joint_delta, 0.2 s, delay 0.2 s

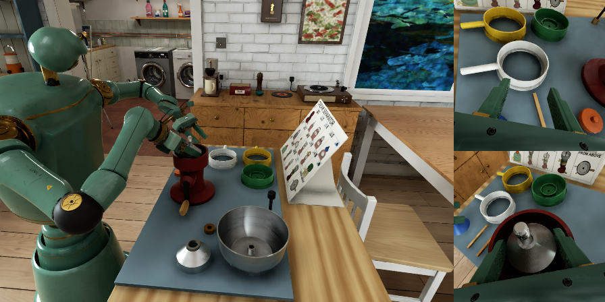R joints 84 28 -65 121 -157 89 17, 529 8 186, 56 52 -65, 68 -73 0, 69. L joints 54 80 -53 134 -149 52 30, 512 270 107, 73 -31 -61, -39 -92 1, 56. Torso joints 239. Base. Camera 720 -783 593, -8 89 -45, 100 9 1

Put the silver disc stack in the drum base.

R497501499500498497500514 L500499500499500500500500 B500500500
